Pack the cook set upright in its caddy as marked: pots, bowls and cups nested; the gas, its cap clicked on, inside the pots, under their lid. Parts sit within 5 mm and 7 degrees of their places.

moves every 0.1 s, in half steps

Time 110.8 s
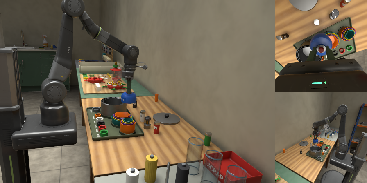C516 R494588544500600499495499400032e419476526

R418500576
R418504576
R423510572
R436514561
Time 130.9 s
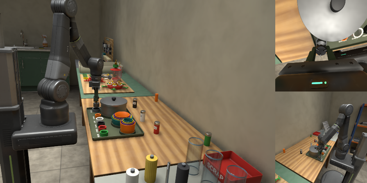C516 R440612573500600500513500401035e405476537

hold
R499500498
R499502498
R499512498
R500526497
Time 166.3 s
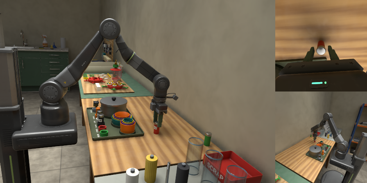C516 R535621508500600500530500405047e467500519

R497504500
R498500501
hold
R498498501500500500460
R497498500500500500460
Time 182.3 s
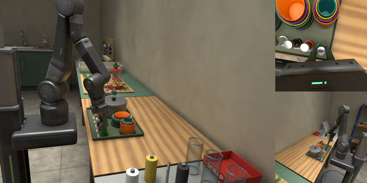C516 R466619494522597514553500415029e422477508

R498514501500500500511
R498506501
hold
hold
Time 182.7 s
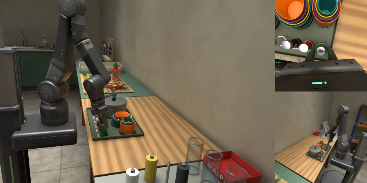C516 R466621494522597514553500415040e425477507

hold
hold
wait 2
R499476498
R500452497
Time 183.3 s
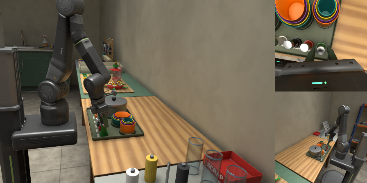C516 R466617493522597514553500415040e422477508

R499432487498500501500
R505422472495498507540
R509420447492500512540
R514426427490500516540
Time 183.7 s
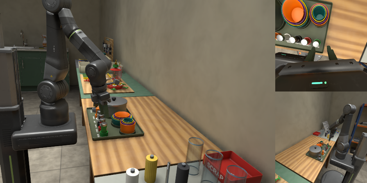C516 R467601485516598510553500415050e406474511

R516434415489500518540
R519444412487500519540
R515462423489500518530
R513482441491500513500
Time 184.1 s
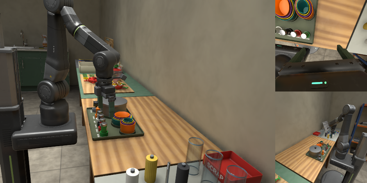C516 R471590467503600502553501415110e409474508

R507498465494500508500
R502508487
R500508497498500501500
hold
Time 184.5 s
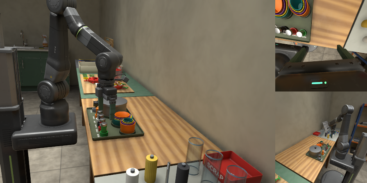C516 R472591464500600500553500415110e413475506

R498500501
hold
hold
hold
hold
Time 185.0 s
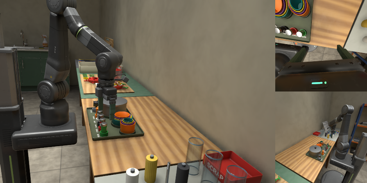C516 R471591464500600500553500415110e413475506

hold
hold
hold
hold
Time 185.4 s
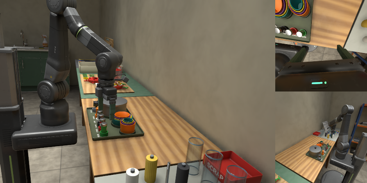C516 R471591464500600500553500415110e413475506

done
